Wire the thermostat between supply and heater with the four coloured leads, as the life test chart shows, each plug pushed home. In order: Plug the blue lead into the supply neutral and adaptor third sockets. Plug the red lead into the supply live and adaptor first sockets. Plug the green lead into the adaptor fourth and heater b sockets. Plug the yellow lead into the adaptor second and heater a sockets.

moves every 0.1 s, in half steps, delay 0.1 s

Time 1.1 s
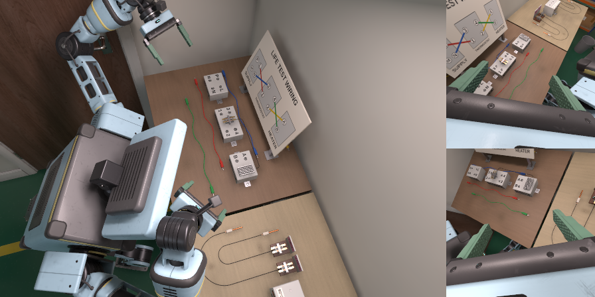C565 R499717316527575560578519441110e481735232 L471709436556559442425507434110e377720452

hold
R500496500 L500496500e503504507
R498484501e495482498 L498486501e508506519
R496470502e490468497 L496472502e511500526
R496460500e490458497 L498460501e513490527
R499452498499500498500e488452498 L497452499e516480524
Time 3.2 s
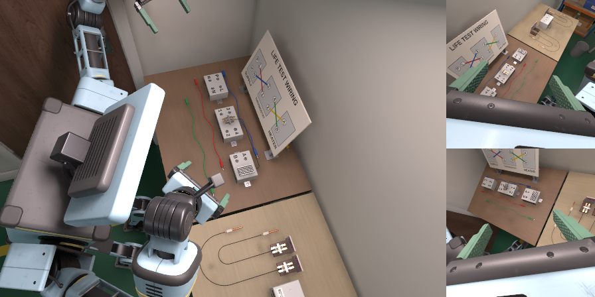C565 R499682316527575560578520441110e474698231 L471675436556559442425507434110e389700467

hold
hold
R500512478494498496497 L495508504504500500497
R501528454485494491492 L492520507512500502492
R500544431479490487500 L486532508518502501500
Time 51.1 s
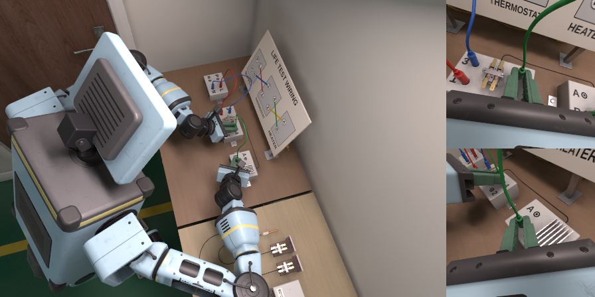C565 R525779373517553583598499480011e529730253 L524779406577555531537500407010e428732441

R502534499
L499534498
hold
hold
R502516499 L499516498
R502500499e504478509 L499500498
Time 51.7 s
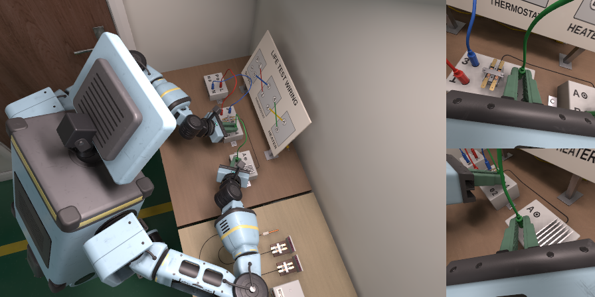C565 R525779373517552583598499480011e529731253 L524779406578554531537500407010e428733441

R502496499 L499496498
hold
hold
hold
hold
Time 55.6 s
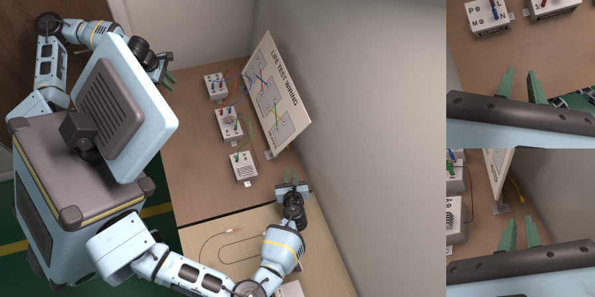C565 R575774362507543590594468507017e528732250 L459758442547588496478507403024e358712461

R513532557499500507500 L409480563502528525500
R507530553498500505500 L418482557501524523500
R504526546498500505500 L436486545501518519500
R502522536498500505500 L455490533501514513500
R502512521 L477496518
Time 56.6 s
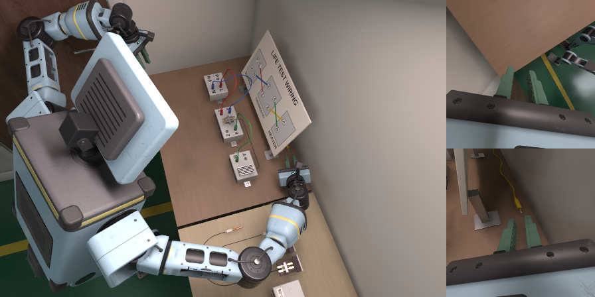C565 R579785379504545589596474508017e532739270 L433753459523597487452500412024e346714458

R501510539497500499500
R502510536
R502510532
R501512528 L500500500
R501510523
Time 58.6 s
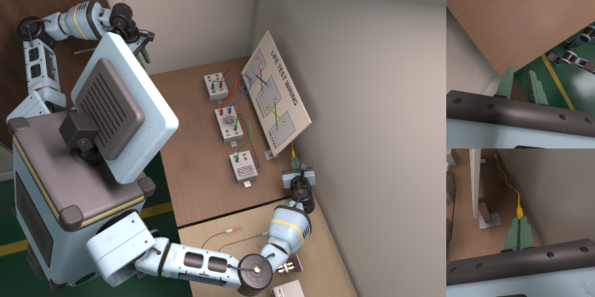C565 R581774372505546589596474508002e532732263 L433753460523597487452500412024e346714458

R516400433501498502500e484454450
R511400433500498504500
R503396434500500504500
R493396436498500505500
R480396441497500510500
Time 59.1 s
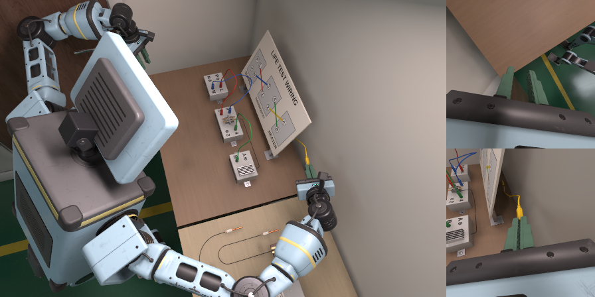C565 R584746353503546589597477509002e527720249 L433753460523597487452500412024e346714458

R467398446498500512500
R454400452496500512500
R443402456495498515500e476472467
R436404459496498517500
R430406461496498517500
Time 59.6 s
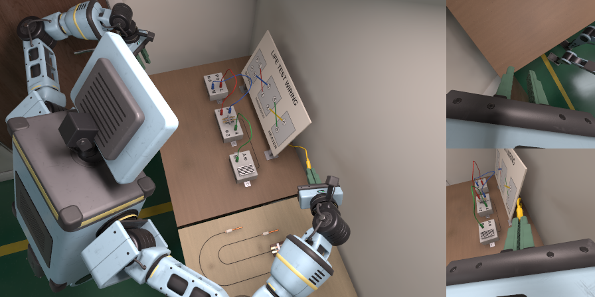C565 R574717338498549587599487509002e521712239 L433753460523597487452500412024e346714458

R427408465496498517500
R423410469496498517500e492492490
R415416472495496519500e497496497
R410424476498492520500e497492499
R401432486500486522500e498490501
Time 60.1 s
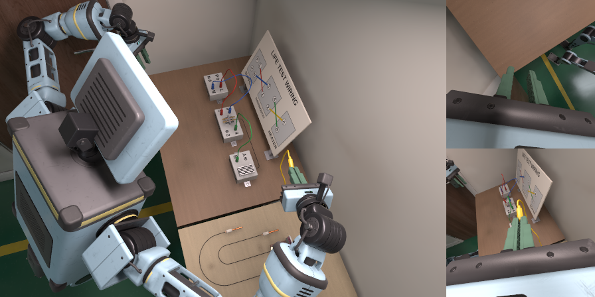C565 R551690328487552584599506511002e517708234 L433753460523597487452500412024e346714458

R396444495501482523500e502496504
R393456509501480523500
R391468525503480523500
R399476550503482518500
R412486570504486516500
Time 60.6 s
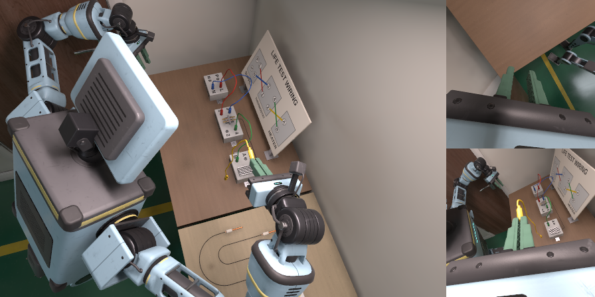C565 R524678329466547581594524526002e518707235 L433753460523597487452500412024e346714458

R427494590503490512500
R442502601500494506500e520468554
R452506610
R458508614503500501500
R461510615
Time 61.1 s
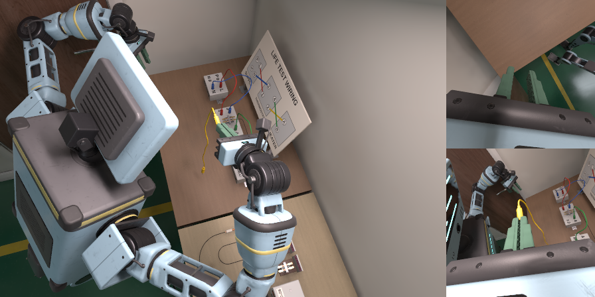C565 R505677353455543578589532533002e523700249 L433753460523597487452500412024e346714458

R463510616
R465510616e506464588
R465510616e500466591
R465510616e496470597
R463510616e489474601
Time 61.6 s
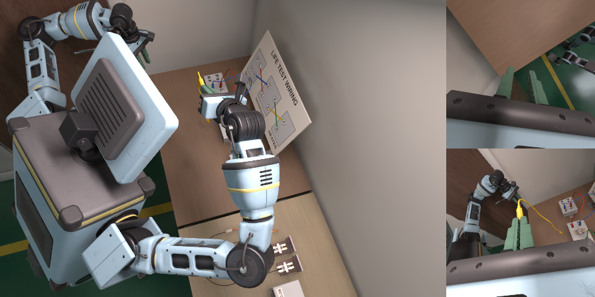C565 R493680385454543578588532534002e526691273 L433753460523597487452500412024e346714458

R463510616e483478602
R466512618e476482605
R466510618
R465512616
R467522611
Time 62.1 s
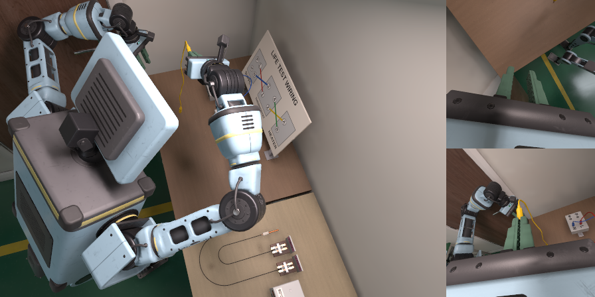C565 R482683417454543578588533534002e521686302 L433753460523597487452500412024e346715458

R472538591500500496500
R492564527499500492500
R514586460498500490500
R528592420498500490500e547516418
R527590411496498491500
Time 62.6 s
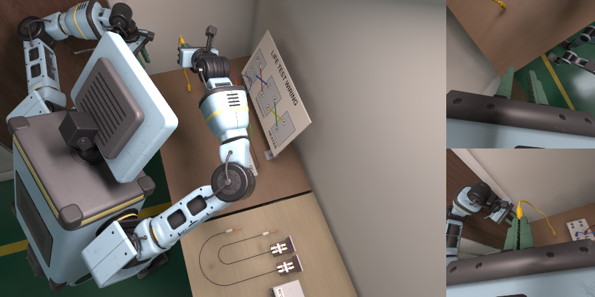C565 R477697431456546578590528534002e518690313 L433753460523597487452500412024e346715458

R523590413494498491500
R522592416494498491500
R522590416496498491500
R524588415495498489500
R524588415494498490500e513524421
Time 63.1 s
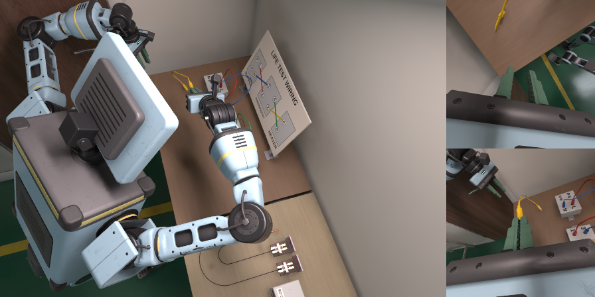C565 R485725404460552576592521534002e529698285 L433753460523597487452500412024e346714458

R522590416494498491500
R522590416496498491500
R524590415496500491500
R522586416496500491500
R522586416494498491500e491540424
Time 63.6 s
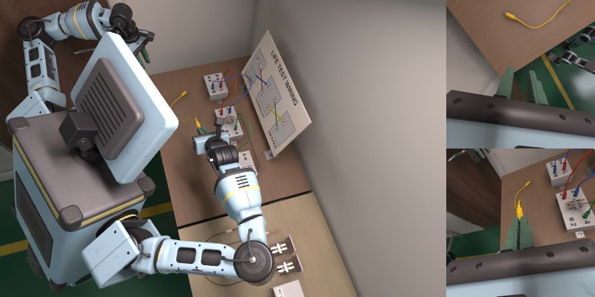C565 R491747383464557574593514534002e530706267 L433753460523597487452500412024e346714458

R523582417494498491500e485540422
R523578419497498493500e480546424
R523574419e474546420
R524568421498500496500
R522564422
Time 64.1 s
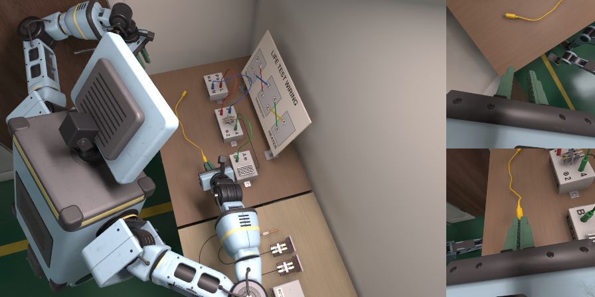C565 R497769360467562572593509535002e525718245 L433753460523597487452500412024e346714458

R523558424
R522556426
R520552432
R515544451
R510536472
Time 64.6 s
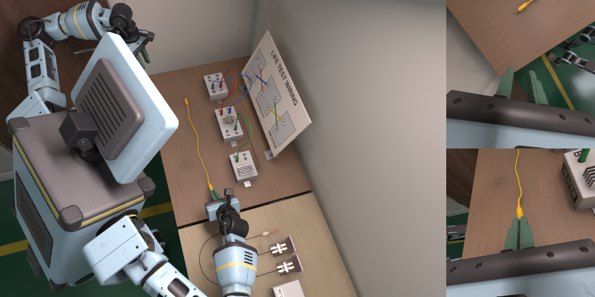C565 R503785339468562572593508535002e513727226 L433753460523597487452500412024e346714458

R506522489497500499500
hold
hold
hold
hold
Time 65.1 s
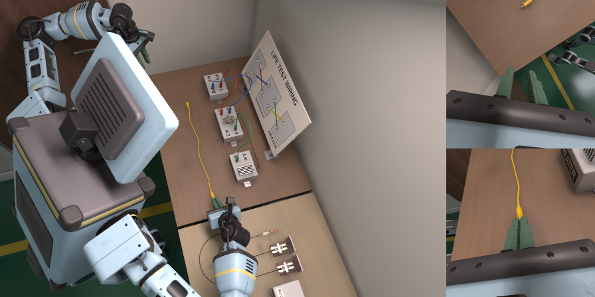C565 R505790335468563571593508535002e512728224 L433753460523597487452500412024e346714458

hold
hold
hold
hold
hold
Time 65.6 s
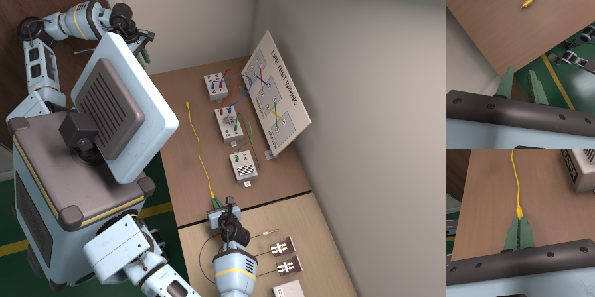C565 R505790335468563571593508535002e512728224 L433753460523597487452500412024e346714458

R499500498
hold
hold
hold
hold
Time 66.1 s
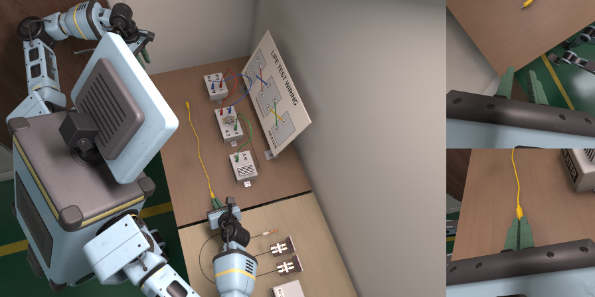C565 R505790335468563571593508535002e511728224 L433753460523597487452500412024e346714458

hold
hold
R500500500500500500524
hold
hold
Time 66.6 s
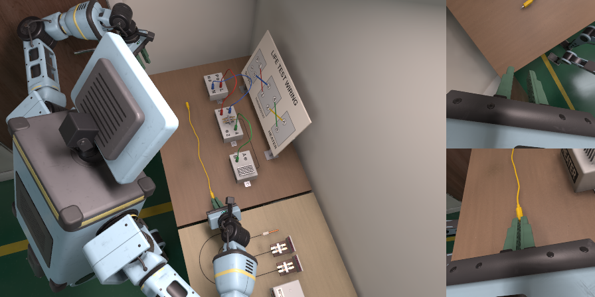C565 R505790335468563571593508535010e511728224 L433753460523597487452500412024e346714458

hold
hold
R499484503493500499500 L509504496503504503500
R497462503483500494500 L523508488510508509500
R498454505469498489500 L540514482517514515500
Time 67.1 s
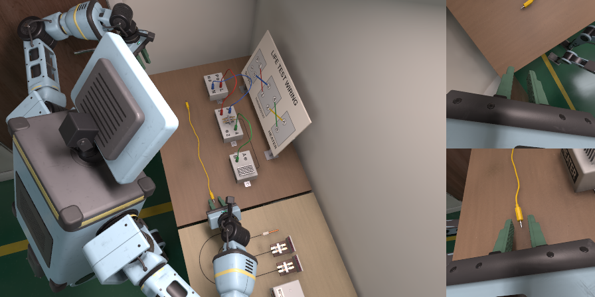C565 R504789335468564570593509535026e512728224 L434753459522597488451500413024e347714458

R500460506456500483500 L550518475523522519500
R500476506449500480500e554450575 L561520471527526524500e603462508
R500492506446502479500 L567522468528526525500
R500500506446502479500 L569522468529528525500
R498502505445500481500 L569524468530528527500
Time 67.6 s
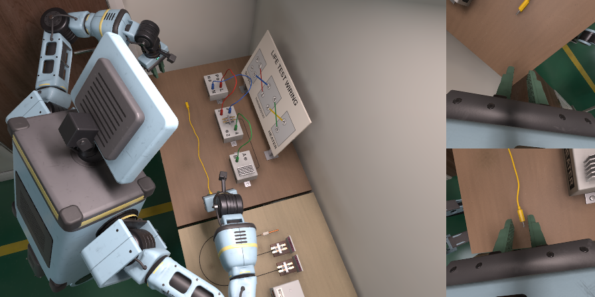C565 R504780337481591537595506532026e523718240 L449758452502600507434507425024e371706461

R496502506445500481500e535438633 L568526466529528525500
R499502507446500479500 L564530467527528524500
R498502505444500480500 L556536473527526524500
R496502506444500480500 L549544478526524522500
R496502506449500480500 L538552482522520517500
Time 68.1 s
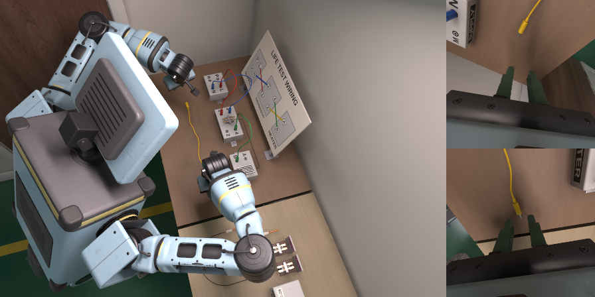C565 R504781338501599486596503529026e530703277 L466766444484592536415505448024e405703453

R498500505451500481500e478484621 L525558488517518515500e560518467
R498500505460498486500 L516554491513514512500
R499500503470498491500 L511540495510510509500
R500502500483500494500 L506524498506506504500
hold
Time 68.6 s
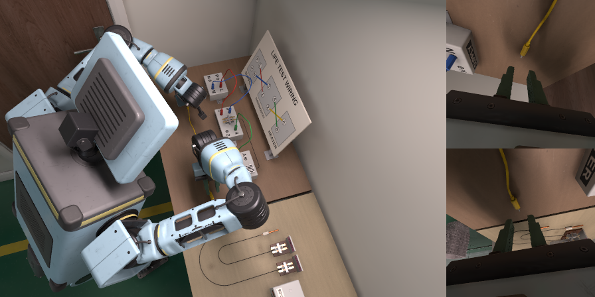C565 R503781339516584447596500529026e526700306 L473780441478582552408500462024e421708445

L499502498
hold
hold
R497512499500494500500 L500512500500504500500
R495530498500488500500 L497530499500510500500
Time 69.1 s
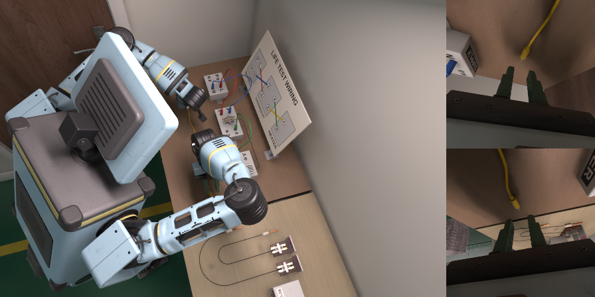C565 R503781339516582445596500528026e525700308 L473781440479582553407500463024e421709445

R493540499500486500500 L497540499500512500500
R494538500502488499500 L497540499500512500500
R497532499500492500500 L497532499500508500500
R499524498500496500500 L498524501
R500518500 L500518500
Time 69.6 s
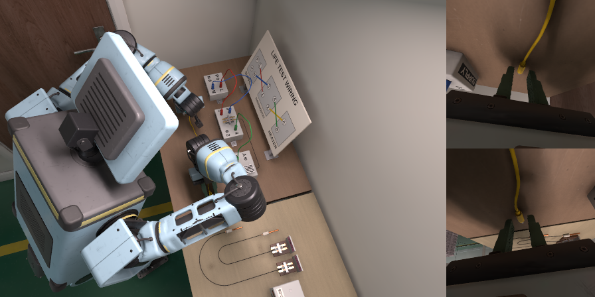C565 R502791339522582447592500539026e525706311 L473791440484582555404500472024e422714446

R500516500500500500474e499506507 L502516499500500500476
R500514500e497500508 L502510499
R503514501e501506502
Re502506499
L508510503
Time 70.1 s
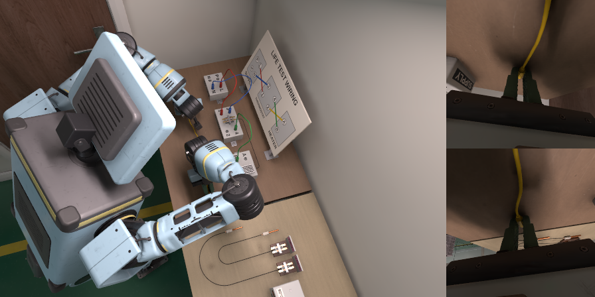C565 R501792339523581447592500539010e525706313 L472793439483581556404500472010e422714445

R507496501504500500500 L506494504496500495500
R507472501509502501500 L506470504494496491500
R505438502518506501500 L504434500490490487500
R503410503524508501500 L503408490485484480500
R509418505533510502500 L507420480480478472500
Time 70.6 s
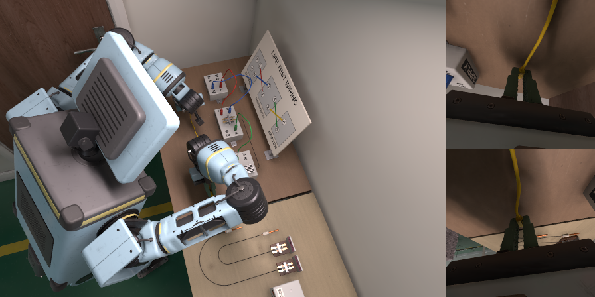C565 R503785339521585452593498537010e526701306 L473786440487585551405504468010e418711447

R520448511540514503500 L516450470475474465500
R528472517545516503500e508490408 L524474464474470463500
R531484518545516503500 L527484461473468461500
R529490518546514503500 L526490457473470459500
R529492518546514503500 L526492457473470459500e468508517
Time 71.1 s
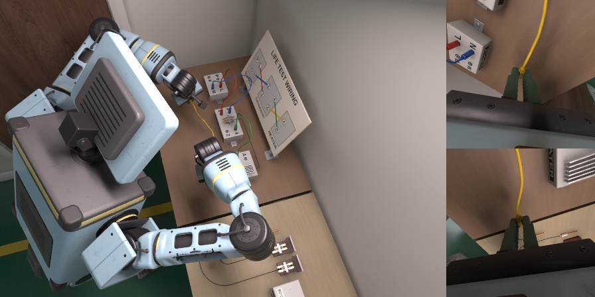C565 R508772343515598485597489522010e528695282 L478772432506595530422523442010e408707452

R531490518546516501500 L526492459473470459500
R531490518546516503500 L526490459473470459500
R529490518546514503500 L526490459473470459500
R531490518546514503500 L526492459473470459500
R530490516546516503500 L526492459473470459500
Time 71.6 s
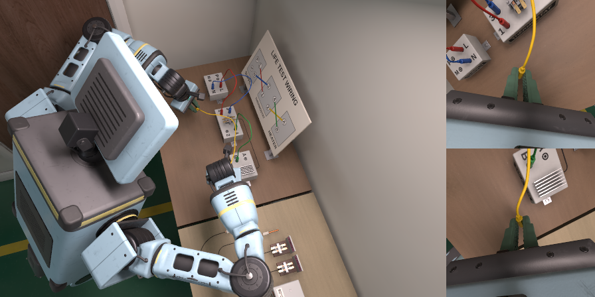C565 R516769348513595527599486502010e528704258 L485769420537592511453529416010e401712457

R530490516546516503500e480534435 L526490459473470459500
R529490518546514501500e480532441 L527490461473470459500
R530490520544514502500 L527492461473470459500
R531498524542514502500 L533500465474472463500
R532506530538512502500 L539508469476476467500
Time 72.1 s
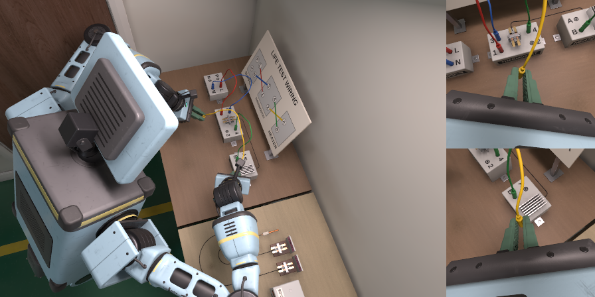C565 R525766354518573566598493481010e523717240 L493767407570571504492514401010e400725458

R528512532530510501500 L540514477482480473500
R522516532522508502500 L536516483487484479500
R514512523513504501500 L524512490491490489500e518526491
R506506509 L509504496496496495500e506506498
hold
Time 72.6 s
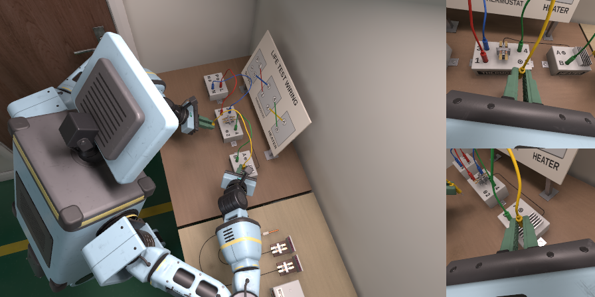C565 R531769361522558579596500474010e524722241 L502770402581558507508500400010e405735455

L500500500
hold
R500500500
hold
hold
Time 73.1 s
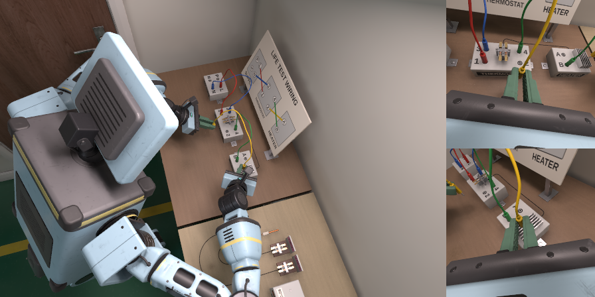C565 R531769361522557579596500474010e524722241 L502770402582557507508500400010e406735455

hold
hold
R505502522502500499500 L520500501
R511504543 L540502503
R514506557 L554504504
